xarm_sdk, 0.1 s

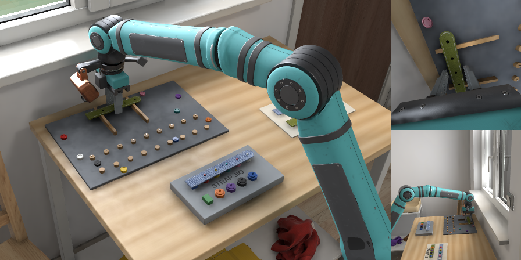R 930 -23 32, 0 0 -100, -94 33 0, 38. Base. Camera 91 809 923, 43 -64 -64, -81 -59 4
arm.set_servo_cartesian([929.7, -23.0, 31.6, 179.8, 0.2, -109.4])
arm.set_gripper_position(295)
base.move(0.0, 0.0, 0.0)

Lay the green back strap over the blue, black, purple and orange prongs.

arm.set_servo_cartesian([929.4, -22.8, 32.3, 179.9, 0.2, -109.4])
arm.set_gripper_position(187)
base.move(-0.2, -0.1, 0.0)
